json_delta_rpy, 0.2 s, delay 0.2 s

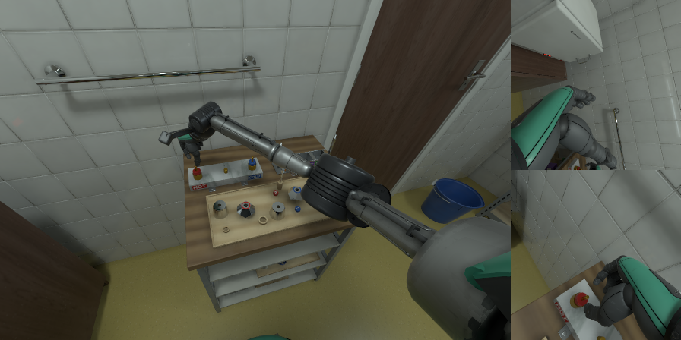R 660 29 116, 1 0 -100, 88 47 1, 21, tips 14 22 124, 16 73 125, 6 43 74, -10 40 66, -21 39 60. L 246 471 440, 85 -50 17, -53 -75 41, 96, tips 15 12 123, 21 -106 124, 4 -106 125, -13 -107 122, -28 -104 102. Base. Head -16 38. Camera 125 -23 549, 69 -22 -69, -27 -96 3

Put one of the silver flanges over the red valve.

{"right": {"position": {"x": -0.6, "y": -0.1, "z": 0.9}}}
